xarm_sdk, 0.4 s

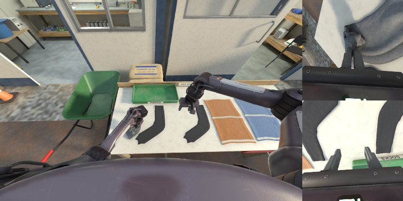R 494 -238 1018, 9 0 -100, 4 100 0, 55. L 398 156 867, -31 46 -83, 46 -69 -55, 5. Base. Head 0 54. Camera 129 -2 1637, 58 0 -81, 0 -100 0
right.set_servo_cartesian([493.5, -237.5, 1018.1, 179.9, 4.9, 178.0])
right.set_gripper_position(427)
left.set_servo_cartesian([397.5, 156.5, 866.7, -146.4, 0.4, 33.9])
left.set_gripper_position(38)
base.move(0.0, 0.0, 0.0)
head.move(-0.1, 54.3)

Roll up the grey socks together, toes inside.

right.set_servo_cartesian([493.5, -237.5, 1018.0, 179.9, 4.9, 178.0])
left.set_servo_cartesian([403.9, 149.4, 857.5, -142.1, -0.1, 34.0])
left.set_gripper_position(6)
base.move(0.0, 0.1, 0.0)
